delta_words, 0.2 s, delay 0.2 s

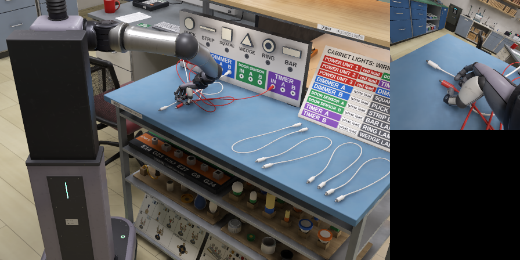R -50 931 1728, -32 89 -32, -71 0 71, 12, tips 14 22 91, 14 57 91, 5 37 63, -8 34 56. Base. Camera 1796, 1 52 85, 100 -1 0

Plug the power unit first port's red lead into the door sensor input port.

R left 2 down 16 near 4 cw 1 close 7t500505500i500496500m500500500r500500500 B500500500
